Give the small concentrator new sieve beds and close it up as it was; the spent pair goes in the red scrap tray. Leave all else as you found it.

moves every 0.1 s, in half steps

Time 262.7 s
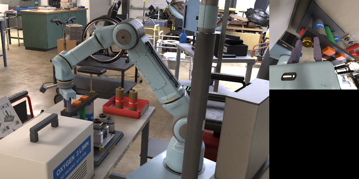C520 R428630547500600500442500581034e494543516

R489500488500382500500
R491500484500382500500
R494500485500382500500
R498500484498382501500
R502500483498382501500
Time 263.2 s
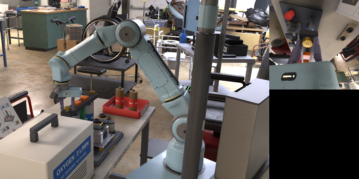C520 R426630543500600500401500483034e496543522

R505500484500384500500
R508500487500388500500
R510500487500388500500
R514498492498388501500
R515498494498388501500
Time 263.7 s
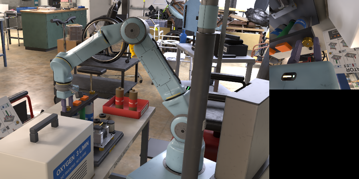C520 R429630540500600500466500406034e500542528

R518500497500388500500
R516500498500388500500e518500531
R514500502498390501500
R513502508498394501500
R512500509500394500500
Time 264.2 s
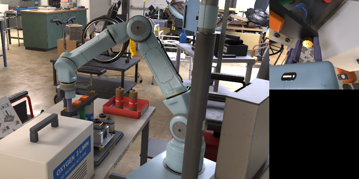C520 R433630541500600500564500423034e505542536

R511500512500394500500
R510500513498392501500
R505500514498394501500
R501500514498396501500
R499500516500398500500
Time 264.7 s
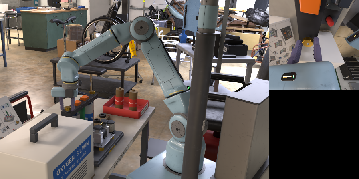C520 R434630544500600500599500512034e508544544

R496500511500408500500
R490500507500418500500
R492500503500448500500
hold
R500500500
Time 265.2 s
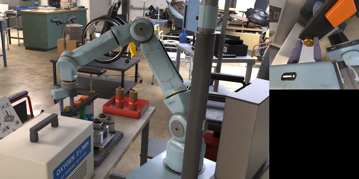C520 R433630546500600500582500558034e508546549

hold
R500500500500500500488
hold
hold
hold
R500500500500504500500
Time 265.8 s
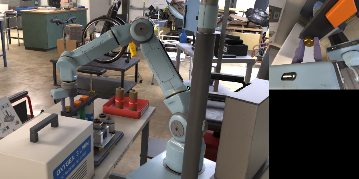C520 R433630546500600500582500558025e508546549

R502500499500530500496
R504500495500564500500
R504500492500588500500
R503500490500602500500e496490475
R500500490500606500500e494490475
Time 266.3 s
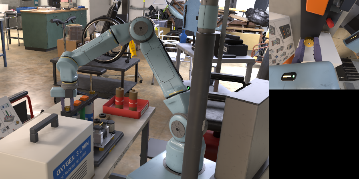C520 R433630544500600500600500500025e507544544

R497500490500608500500
R496500491502606499500
R494500492500608497500
R492502493500608497500
R492502496502608499500
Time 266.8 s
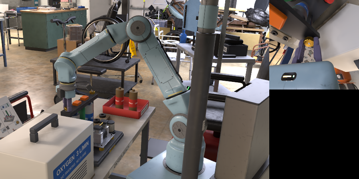C520 R432630541500600500554500416025e504542536

R490502497502608499500
R490502500500610497500
R488502501500612497500
R491502504502612499500
R490502507502610499500
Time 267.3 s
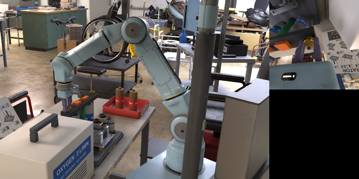C520 R429630541500600500454500411025e500541528

R492502509502612499500
R493502510502612499500
R496502511502612499500e488504484
R497502512502612499500
R500502513499614498500
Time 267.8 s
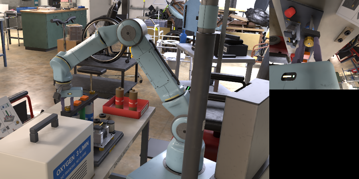C520 R427630544500600500400500496025e497542523

R501502512500616500500
R506502511502618499500
R507502510502618499500
R509502508502616499500
R509502506502614499500
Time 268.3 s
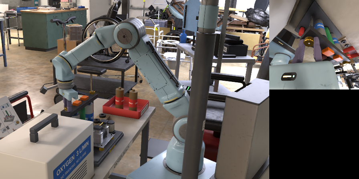C520 R429630547500600500452500588025e495542515

R508502504502604499500
R507502502500590500500
R504502502500562500500
R501502502500528500500
hold
